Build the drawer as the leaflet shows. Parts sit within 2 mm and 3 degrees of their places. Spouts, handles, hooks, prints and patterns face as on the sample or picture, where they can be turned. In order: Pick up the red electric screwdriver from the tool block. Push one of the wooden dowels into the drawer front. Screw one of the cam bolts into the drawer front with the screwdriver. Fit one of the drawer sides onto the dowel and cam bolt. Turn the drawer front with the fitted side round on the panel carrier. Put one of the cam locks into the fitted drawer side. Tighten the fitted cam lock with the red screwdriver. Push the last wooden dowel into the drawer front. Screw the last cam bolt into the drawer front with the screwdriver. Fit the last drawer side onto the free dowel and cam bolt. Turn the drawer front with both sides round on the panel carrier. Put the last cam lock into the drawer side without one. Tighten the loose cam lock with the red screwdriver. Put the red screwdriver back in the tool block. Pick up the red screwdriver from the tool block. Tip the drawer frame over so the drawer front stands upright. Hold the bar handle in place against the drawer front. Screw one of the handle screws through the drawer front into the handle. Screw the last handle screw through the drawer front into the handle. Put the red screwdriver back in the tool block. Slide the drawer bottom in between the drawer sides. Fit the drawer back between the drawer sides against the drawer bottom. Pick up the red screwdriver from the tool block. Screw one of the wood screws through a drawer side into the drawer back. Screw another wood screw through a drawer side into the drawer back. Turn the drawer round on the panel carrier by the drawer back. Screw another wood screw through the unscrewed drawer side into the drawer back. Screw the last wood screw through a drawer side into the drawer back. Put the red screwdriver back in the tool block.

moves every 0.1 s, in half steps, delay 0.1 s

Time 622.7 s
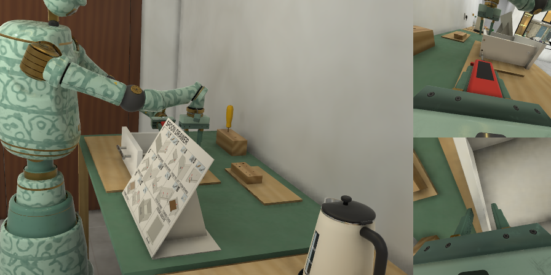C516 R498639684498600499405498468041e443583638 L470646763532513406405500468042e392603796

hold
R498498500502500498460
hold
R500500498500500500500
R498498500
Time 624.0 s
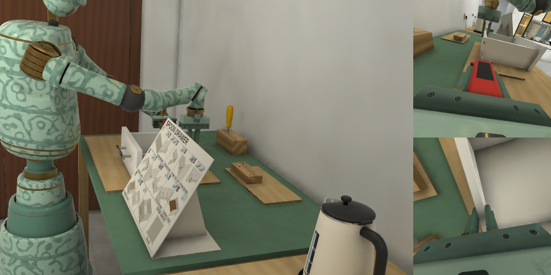C516 R498639684498600500405498468014e443583638 L471644760532513406405500468042e392603796

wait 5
L502498500
L502498498
L503498494
L501498494
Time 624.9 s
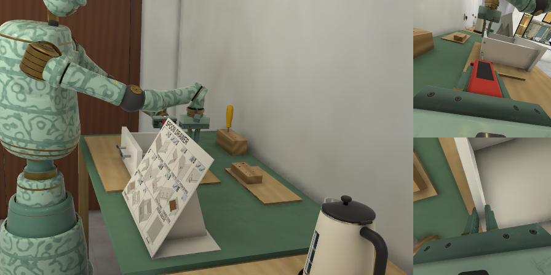C516 R498639684498600500405498468014e443583638 L472644760532513406405500468042e392603796

L501498494
L501500494
L503500494
L503500494
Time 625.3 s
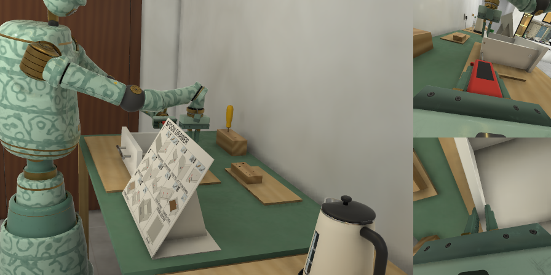C516 R498639684498600500405498468014e443583638 L472644758532513406405500468042e392603796

L503498494
L503498492
L503498490
L503500490
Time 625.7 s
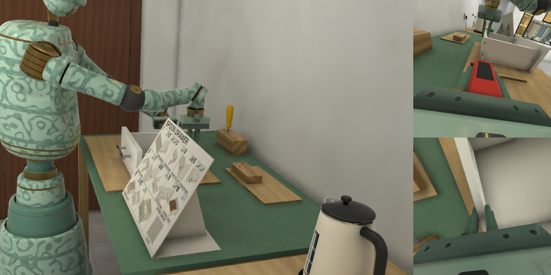C516 R498639684498600500405498468014e443583638 L473644757532513406405500468042e393603795

L501500492
L503500492
L503498490
L503498490
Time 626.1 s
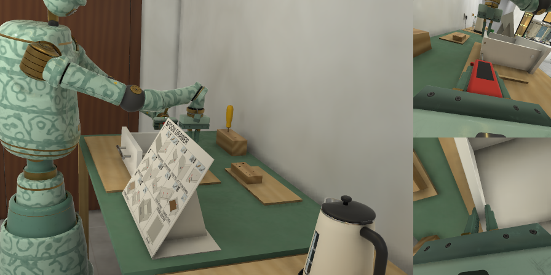C516 R498639684498600500405498468014e443583638 L473644755532513406405500468042e393604795

L503498490
L503498488
R500500500500500500500 L498496502
L498496502
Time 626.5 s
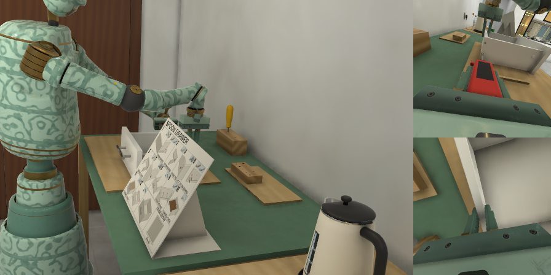C516 R498639684498600500405498468014e443583638 L473645755532513406405500468042e393604795

hold
hold
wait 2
R500500502 L500496498
R498502504 L500496496
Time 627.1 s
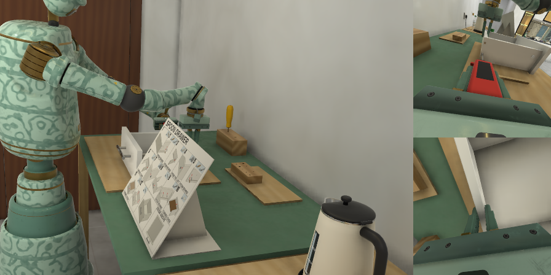C516 R498639684498600500405498468014e443583638 L473644755532513406405500468042e393604794

R497502506 L501498494
R497504508 L501498492
R495506511 L501498490
hold
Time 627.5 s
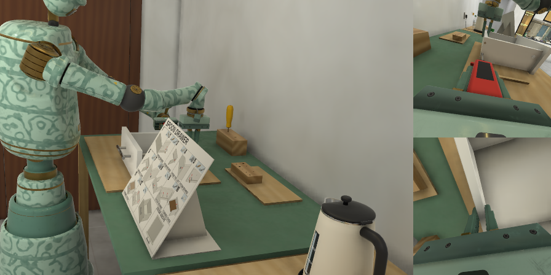C516 R498639684498600500405498468014e443583638 L473644754532514406405499468042e393604794

R494506513 L503498488496500498500
hold
hold
hold
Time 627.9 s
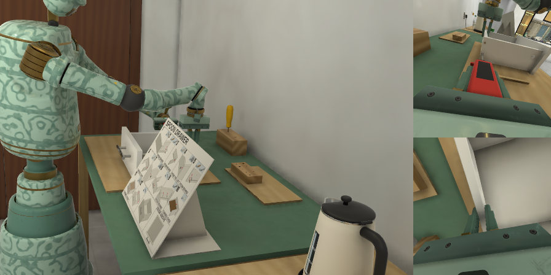C516 R498639684498600500405498468014e443583638 L473645754532513406405500468042e393604794

hold
L503496488
L506496485
L506498485
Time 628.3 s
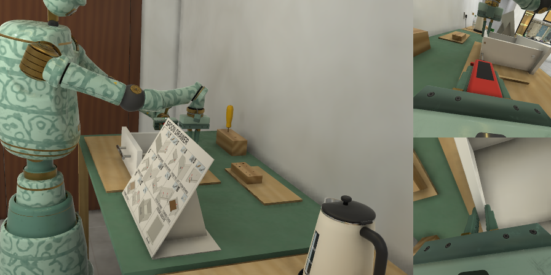C516 R498639684498600500405498468014e443583638 L473645754532514406405500468042e393604794

L506498483
hold
hold
hold
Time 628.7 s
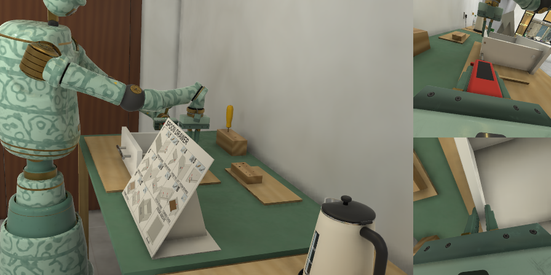C516 R498639684498600500405498468014e443583638 L473645754532514406405499468042e393604794

L506498483
hold
hold
R494506515 L506498481
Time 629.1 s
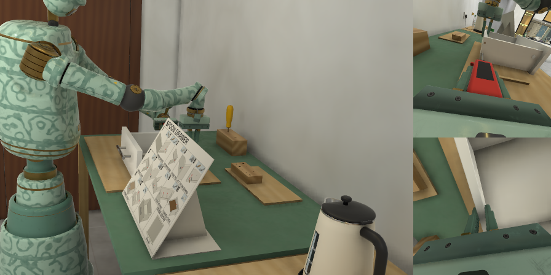C516 R498639684498600499405498468014e443583638 L474645754532513406405499468042e393604794

R494506517 L506500479
R492506519 L507500477
R492506521 L507500475
hold
